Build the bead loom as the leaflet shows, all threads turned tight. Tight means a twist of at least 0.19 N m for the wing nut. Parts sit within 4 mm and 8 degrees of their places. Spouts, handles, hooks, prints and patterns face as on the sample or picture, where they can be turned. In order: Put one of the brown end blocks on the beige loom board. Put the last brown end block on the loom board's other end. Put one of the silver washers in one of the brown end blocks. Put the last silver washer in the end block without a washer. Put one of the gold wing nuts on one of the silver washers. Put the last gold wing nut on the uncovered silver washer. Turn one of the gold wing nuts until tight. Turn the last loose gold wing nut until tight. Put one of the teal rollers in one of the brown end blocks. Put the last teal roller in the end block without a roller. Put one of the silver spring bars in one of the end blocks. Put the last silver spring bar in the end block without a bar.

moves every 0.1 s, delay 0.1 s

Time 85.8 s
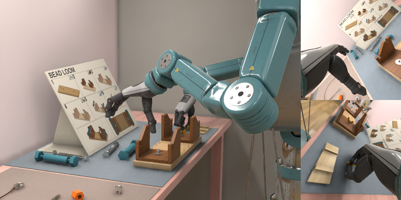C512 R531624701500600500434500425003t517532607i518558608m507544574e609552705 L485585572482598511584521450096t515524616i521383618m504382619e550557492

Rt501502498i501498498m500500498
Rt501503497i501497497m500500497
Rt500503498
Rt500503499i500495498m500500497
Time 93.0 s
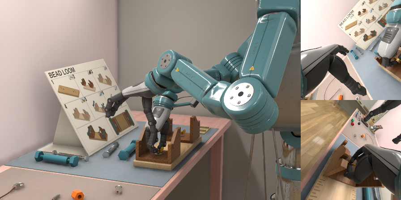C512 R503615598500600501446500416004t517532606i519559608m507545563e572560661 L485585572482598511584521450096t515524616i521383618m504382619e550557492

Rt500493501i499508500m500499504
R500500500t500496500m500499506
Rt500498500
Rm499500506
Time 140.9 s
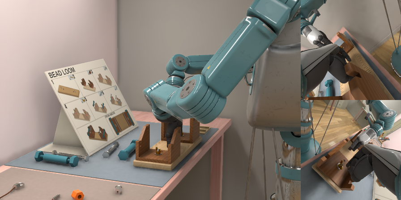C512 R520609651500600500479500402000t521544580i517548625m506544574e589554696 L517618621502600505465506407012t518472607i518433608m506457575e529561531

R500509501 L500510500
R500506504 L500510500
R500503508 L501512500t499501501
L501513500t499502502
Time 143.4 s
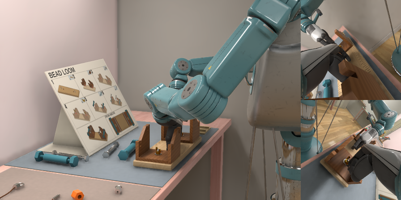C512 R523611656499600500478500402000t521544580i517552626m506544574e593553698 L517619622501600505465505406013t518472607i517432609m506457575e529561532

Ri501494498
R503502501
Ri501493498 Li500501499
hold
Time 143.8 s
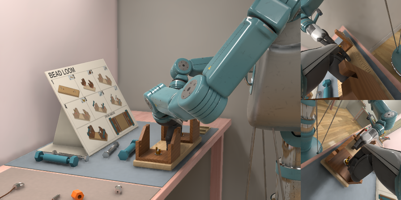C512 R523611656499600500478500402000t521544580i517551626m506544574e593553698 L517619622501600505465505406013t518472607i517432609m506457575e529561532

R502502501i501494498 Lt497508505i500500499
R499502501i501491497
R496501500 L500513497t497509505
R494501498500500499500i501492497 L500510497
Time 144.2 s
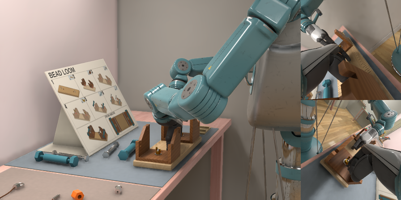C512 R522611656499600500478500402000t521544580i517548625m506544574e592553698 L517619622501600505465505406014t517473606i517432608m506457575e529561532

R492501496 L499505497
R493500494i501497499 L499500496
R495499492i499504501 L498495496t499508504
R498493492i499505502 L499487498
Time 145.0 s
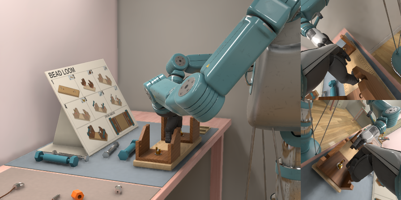C512 R520605652500600500478500402000t521544580i517547624m506544574e589552697 L517611621502600505465506407018t516478608i517432608m506457575e527559529

hold
R500500500
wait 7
R501500499
hold
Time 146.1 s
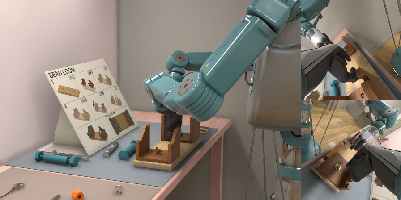C512 R520604652500600500478500402000t521544580i518547624m506544574e589551698 L517610621502600505465506407015t517475606i517432608m506457575e527559529

hold
hold
R500495501 L500494500
R500488501 L500487500
R500479500 L500479500
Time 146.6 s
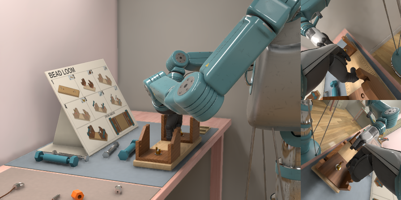C512 R520603652500600500478500402000t521544580i518547624m506544574e589551698 L517608621502600505465506407015t517475606i517432608m506457575e526558529

R500474500 L500473499
R500474500 L501464499
R500480500 L505460498
R500489500 L515465495e491491492
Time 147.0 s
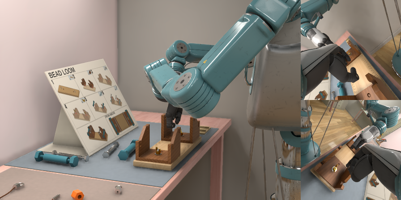C512 R520593652500600500478500402000t521544580i518547624m506544574e588548701 L518596621502600506465506407015t517475606i517432608m506457575e523555528

R500496500 L526475490
L537487486
L544496483
L546502483
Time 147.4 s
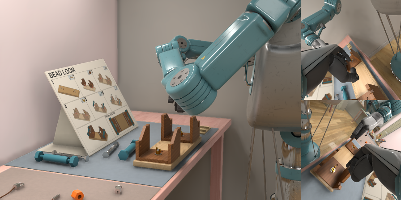C512 R520591652500600500478500402000t521544580i518547624m506544574e588548701 L530587616502600506465506407015t517475606i517432608m506457575e524555521

L542507484
L529519489
L516528494
L506528498
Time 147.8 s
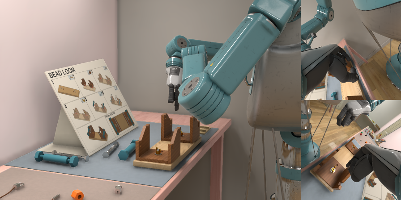C512 R520591652500600500478500402000t521544580i518547624m506544574e588548701 L544592610502600505465506407015t517475606i517432608m506457575e531559516

L502521499
L500512500
hold
hold
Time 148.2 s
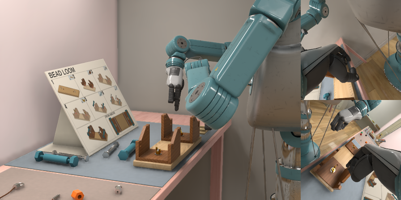C512 R520591652500600500478500402000t521544580i518547624m506544574e588548701 L545599610502600505465506407015t517475606i517432608m506457575e533560515

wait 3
Rt500500508i499509503m500500504
Rt498492529i500528505m499505522
Rt496468543i503546503m498528544
Rt495449535i503549498m499551545
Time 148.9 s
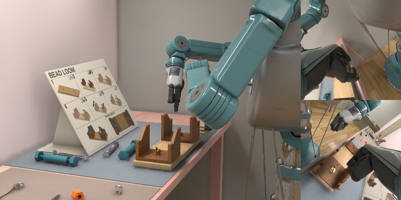C512 R520591652500600500478500402006t519538606i517571629m505548596e588548701 L545599610502600505465506407015t517475606i517432608m506457575e533560515

Rt496453518i506533496m499553529
Rt498469502i505518496m503539509
Rt499486498m502520501
hold
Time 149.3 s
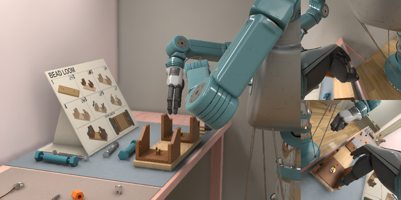C512 R520591652500600500478500402096t515491624i523604625m505600626e588548701 L545599610502600505465506407015t517475606i517432608m506457575e533560515

Rt499500500i500499500m501500500
R500494500500501500500t500507501i500493501m500492500
R500485500499504500500t500511501i500488500m500489499
R498475499499508499500t500512501m500489500
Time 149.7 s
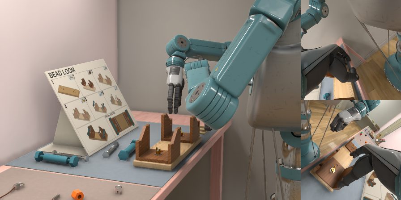C512 R520588652500600500476500403088t515494624i524596627m506599625e588547702 L545599610502600505465506407015t517475606i517432608m506457575e533560515

R496470497499511499500t500512500i500496498m500488500
R490475493498514499500t500511500i500495499m500488500
R485486489498517499500t500511500i500489500m500488500
R481496486498518498500t500512500i500487500m500488500
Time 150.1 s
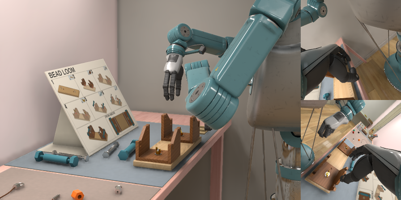C512 R516579649501600498457498410063t515508625i524588625m506584625e586545702 L545599610502600505465506407015t517475606i517432608m506457575e533560515

R479499485497518499500t500511500i500488500m500488500
R479500485497518499500t500510500i500490500m500495500
R479500485498518499500t500502500i500495500m500495500
R479500485498518499500t500502500i500496500
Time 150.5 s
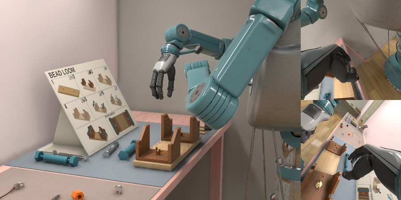C512 R508578643502600494436497424040t515519625i524574625m506575625e582547697 L545599610502600505465506407015t517475606i517432608m506457575e533560515

R479500485498518499500t500501500i500499500
R479500485498519499500t501511498i500494499m500495498
R479500485498519499500t500502500i500499500m500499500
R479500485498518499500t501509498i500495499m500496499
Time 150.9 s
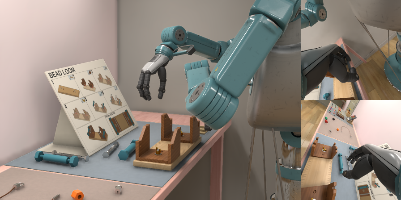C512 R499578636502599490418496444030t516525624i524570625m506570624e577549691 L545599610502600505465506407015t517475606i517432608m506457575e533560515

R480500485498518499500t499497501i500502501m500502501
R480500485498518499500
R480500485498518499500
R480503486498518499500i500501500
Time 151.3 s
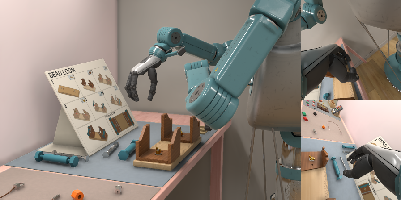C512 R490578630501599486406497467034t515522625i524572626m506572625e571551682 L545599610502600505465506407015t517475606i517432608m506457575e533560515

R482507487498518499500t500499500m500501500
R486512489498517499500
R490516492498515500500
R493521495498514500500
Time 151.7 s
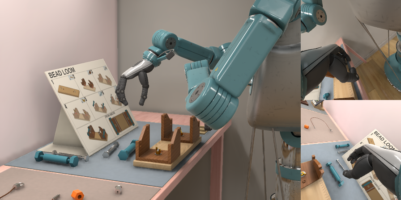C512 R484583625499599483400498490036t515522625i524572626m506572625e569553673 L545599610502600505465506407015t517475606i517432608m506457575e533560515

R495525497499513500500
R497528497499512499500
R499532498499512499500
R500534499498512500500
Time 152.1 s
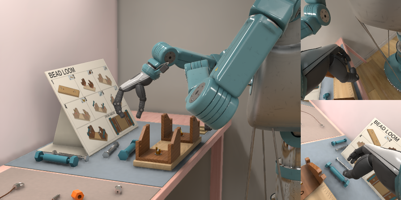C512 R482594624497598482400499509036t515522625i524572626m506572625e571557667 L545599610502600505465506407015t517475606i517432608m506457575e533560515

R500536500498512500500e507509488
R500532500499511499500
R500525500499509499500
R501516499
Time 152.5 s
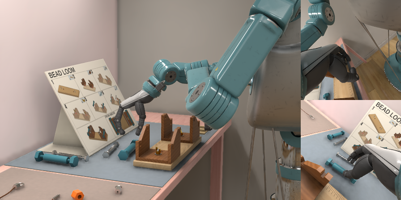C512 R482607624495598480403500524036t515522625i524572626m506572625e573561662 L545599610502600505465506407015t517475606i517432608m506457575e533560515

R500507500500502500500
hold
hold
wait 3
R500506499
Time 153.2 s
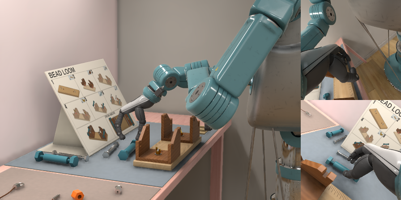C512 R482609624495598480403500526036t515522625i524572626m506572625e574561661 L545599610502600505465506407015t517475606i517432608m506457575e533560515

R499514498
R500519497
R500518497
R500515498
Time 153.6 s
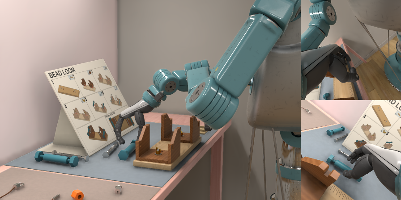C512 R482614623495598480403501526036t515522625i524572626m506572625e574561660 L545599610502600505465506407015t517475606i517432608m506457575e533560515

R499510499
R500505500
hold
R500501500
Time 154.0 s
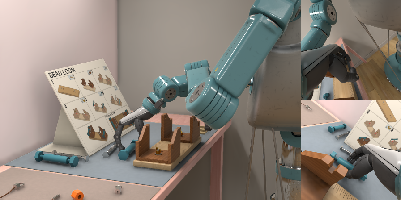C512 R482618623495598480403500526036t515522625i524572626m506572625e574562658 L545599610502600505465506407015t517475606i517432608m506457575e533560515

hold
hold
Rt500506500i500495500m500495500
hold
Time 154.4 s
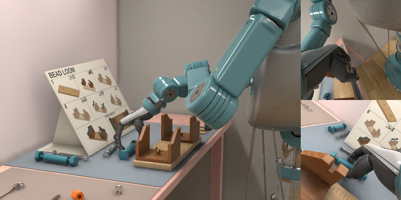C512 R482618623495598480403500526034t515522625i524572626m506572625e574561658 L545599610502600505465506407015t517475606i517432608m506457575e533560515

Rt500506500i500495500m500495500
Rt500505500i500494500m500495500
Rt500505500i500494500m500495500
Rt500505500i500494500m500495500
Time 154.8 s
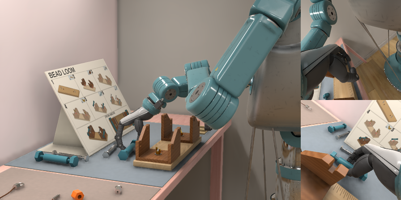C512 R482618623495598480403500526020t515529625i524564626m506565625e574561658 L545599610502600505465506407015t517475606i517432608m506457575e533560515

Rt500500499i500499500m500495500
Rt500503499i500498499m500499499
Rt501508498i499496499m500498499
Rt501512497i499495498m500497498
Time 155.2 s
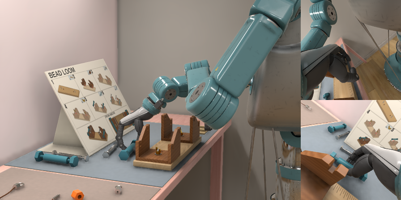C512 R482618623495598480403500526019t515529625i524563626m507563625e574561658 L545599610502600505465506407015t517475606i517432608m506457575e533560515

Rt501513496i499494498m500496498
Rt501512497m500495498
Rt501511497
hold
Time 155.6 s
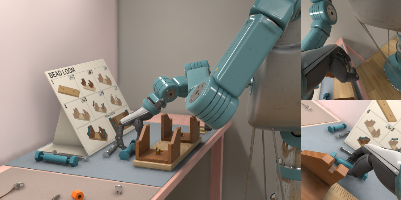C512 R482618623495598480403500526017t515531624i524563625m507563625e574561658 L545599610502600505465506407015t517475606i517432608m506457575e533560515

Rm499495498
R500498500
R500493500
R500487500500498500500
R499478500500495500500
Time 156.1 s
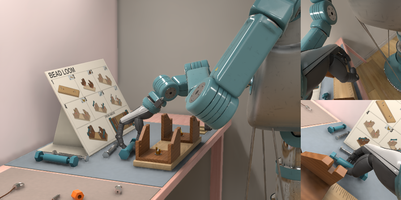C512 R482616623495598480403500525017t515531624i524563625m506563625e574561659 L545599610502600505465506407015t517475606i517432608m506457575e533560515

R499469501500491500500
R499458501500486500500e492489522
R500450500500483500500e489484525
R501448501500481500500
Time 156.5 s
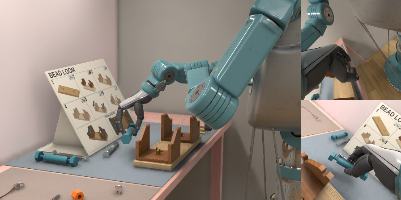C512 R482600623498598480400500507017t515531624i524563625m506563625e571557667 L545599610502600505465506407015t517475606i517432608m506457575e533560515

R504451503500481500500
R508457507500481500500
R513463511500481499500
R519472516500481499500
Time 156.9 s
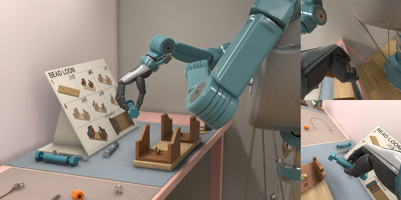C512 R485581625504598480402500480017t515531624i524563625m506563625e568551676 L545599610502600505465506407015t517475606i517432608m506457575e533560515

R524479520499481499500
R530487525499481500500
R535493529500481500500
R539498532500482499500
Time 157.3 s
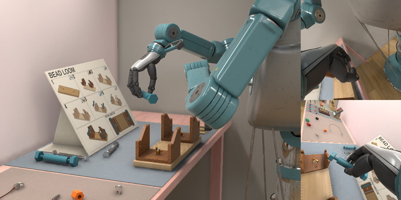C512 R497575635508598482411499454017t515531624i524563625m506563625e575549689 L545599610502600505465506407015t517475606i517432608m506457575e533560515

R541500533500482499500
R541501533500481499500
R540502533500481499500
R538505531500481499500
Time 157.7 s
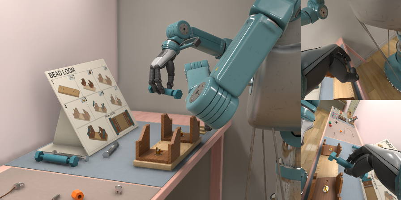C512 R514575648513598485426500432017t515531624i524563625m506563625e587547701 L545599610502600505465506407015t517475606i517432608m506457575e533560515

R534508528500482499500
R526514521500484499500
R517519514500486499500
R510526508500487499500
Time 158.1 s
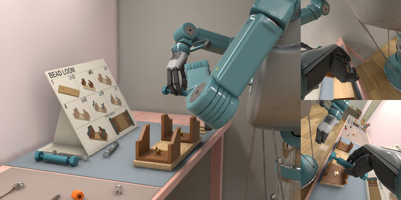C512 R526580658517598489444500417017t515531624i524563625m506563625e595546706 L545599610502600505465506407015t517475606i517432608m506457575e533560515

R505530504500487499500
R502534501500488499500
R500534500500488500500
R500529500500490500500
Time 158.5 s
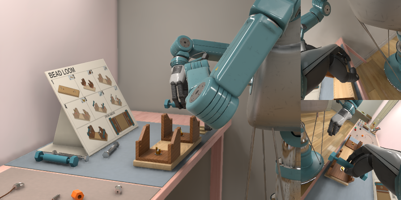C512 R527591659519598491458500409017t515531624i524563625m506563625e594548703 L545599610502600505465506407015t517475606i517432608m506457575e533560515

R500522500500493500500
R500512500501496500500
hold
hold
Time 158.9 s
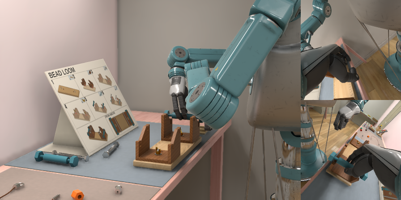C512 R527599659520598493467500406017t515531624i524563625m506563625e592550700 L545599610502600505465506407015t517475606i517432608m506457575e533560515

hold
hold
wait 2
R499501500499501499500
R498503501499502498500
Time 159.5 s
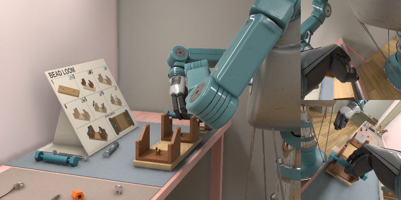C512 R527599659520598493466500406017t515531624i524563625m506563625e592550700 L545599610502600505465506407015t517475606i517432608m506457575e533560515

R498506501500502498500
R499508501
R500508500
R500506500
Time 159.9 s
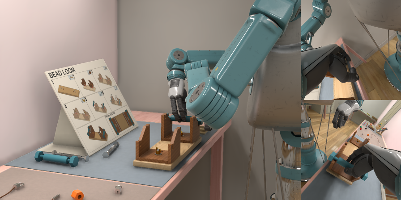C512 R527602659522597493464501407017t515531624i524563625m506563625e591551699 L545599610502600505465506407015t517475606i517432608m506457575e533560515

R500506500
R500508500
R500508499
R500507500
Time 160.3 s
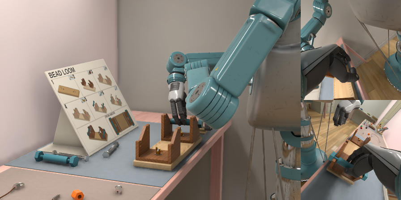C512 R527605659522597493464501407017t515531624i524563625m506563625e591552698 L545599610502600505465506407015t517475606i517432608m506457575e533560515

R500504500
hold
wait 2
Rt501505499i500497499m500498499
Rt501500500i500499500m500499500
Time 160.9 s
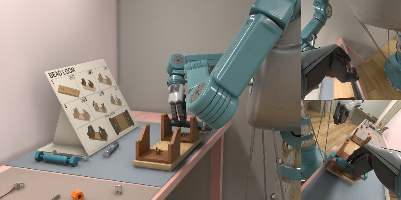C512 R527606659522597493464501407017t515531624i524563625m506563625e591552698 L545599610502600505465506407015t517475606i517432608m506457575e533560515

Rt500499500i500501500m500501500
Rt500499500i500502500m500502500
Rt500498500i500503500m500503500
Rt500498500i500503500m500503500
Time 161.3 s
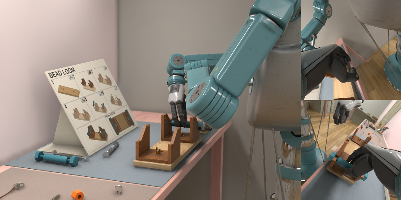C512 R527606659522597493464501407021t515529625i524564625m506565625e591552698 L545599610502600505465506407015t517475606i517432608m506457575e533560515

Rt500494500i500506500m500505500
hold
hold
hold
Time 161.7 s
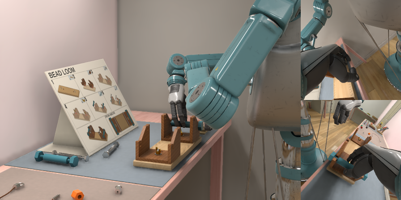C512 R527606659522597493464501407031t515524625i524570625m506570625e591552698 L545599610502600505465506407015t517475606i517432608m506457575e533560515

Rm500501500
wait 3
R500494500 L500490500
R499487500500501500500 L500479500
R498477501501505501500 L498466500
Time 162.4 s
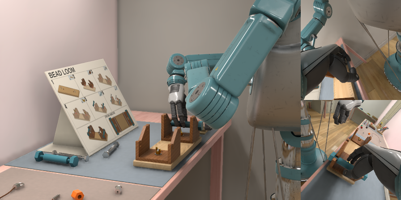C512 R527604659522597493464501407033t515523624i524571625m506571625e591552699 L545596610502600506465506407015t517475606i517432608m506457575e532559515

R497469501501510501500 L496460499500499500500
R491463499502514502500 L489463496502498501500
R483462497503517502500 L479473493503496502500
R474465496503518503500 L465487489505493503500
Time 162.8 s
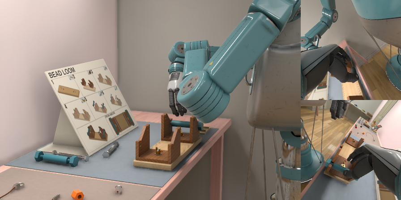C512 R524591659518598492450502413033t515523624i524571625m506571625e592548702 L542582609501600507467507406015t517475606i517432608m506457575e527555514

R468469494503518503500 L456498486507491504500
R466470493503519503500 L451506484508491504500
R466471494503519503500 L449508484508490505500
R466471494503519503500 L449508484508490505500
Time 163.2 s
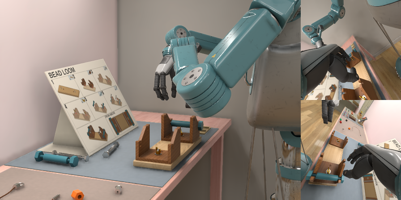C512 R512580657513599492431504427033t515523624i524571625m506571625e587546701 L526581605495599515476514404015t517475606i517432608m506457575e527550505

R466471494503518503500 L449508484508490505500
R466471494504518503500 L451508484508490504500
R466471494504519503500 L455507486507491504500
R466471493503519503500 L466506489506493504500
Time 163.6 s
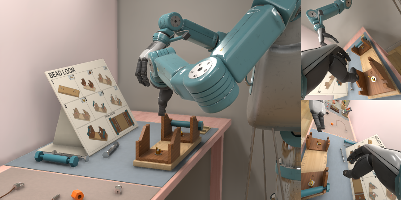C512 R498568655508600494415504448033t515523624i524571625m506571625e576542698 L505584599486596525489524404015t517475606i517432608m506457575e530546496

R467471494503518503500 L477504493504495503500
R468472494503517503500 L489502496
R470474494503516503500 L496501499
R477481495503513503500
